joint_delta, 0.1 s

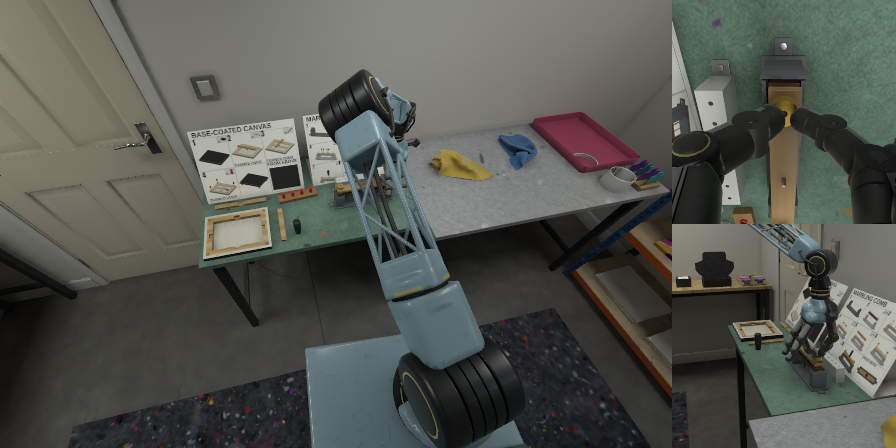R joints -14 65 -43 76 47 57 140, 855 -141 132, 0 0 -100, -100 -4 0, 3, tips 0 -11 175, 30 106 172, 0 15 178, -30 101 174. Torso joints 607. Camera 13 193 955, 60 -8 -80, -14 -99 0

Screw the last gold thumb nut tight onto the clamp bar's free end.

R502500505500497496484497t500502499i500504497m500495498r500503498
